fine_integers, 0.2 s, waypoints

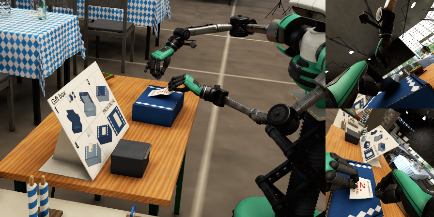R 644 -251 151, 14 10 -99, 84 51 17, 0, tips 15 41 124, 21 51 126, 4 50 125, -12 51 122, -28 90 109. L 593 -192 123, 81 -38 -45, -42 17 -89, 0, tips 15 -40 123, 20 -51 126, 4 -52 123, -12 -45 120, -28 -49 109. Base. Camera 967 1565 811, -18 -90 -40, -98 16 8
64425,-25136,15131,14933,26665,2338,0,1482,4094,12397,2078,5122,12562,411,4971,12470,-1238,5067,12203,-2781,9031,10885,59275,-19250,12252,-12479,19173,-11901,0,1473,-4045,12343,1982,-5071,12567,444,-5180,12335,-1221,-4462,12039,-2796,-4859,10875,0,0,0

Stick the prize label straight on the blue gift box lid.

64418,-25110,15183,14930,26672,2330,0,1490,4435,12280,2122,4881,12465,416,4887,12457,-1243,5063,12205,-2734,9050,10892,58793,-19040,10693,-12480,19180,-11894,0,1573,-5151,11943,2018,-3926,12114,471,-4773,12133,-1216,-4442,12028,-2778,-4927,10919,5,-11,4
